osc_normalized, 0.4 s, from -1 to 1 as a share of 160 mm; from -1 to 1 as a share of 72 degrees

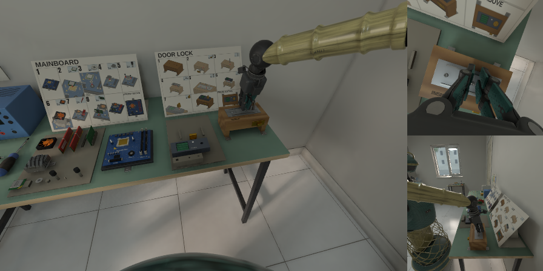R 823 -57 914, 22 10 -97, 41 -91 0, 14. Camera 132 13 1342, 73 12 -68, 16 -99 0

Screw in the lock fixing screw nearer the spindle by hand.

[-0.049, 0.038, 0.007, 0.002, -0.006, 0.555, 0.75]
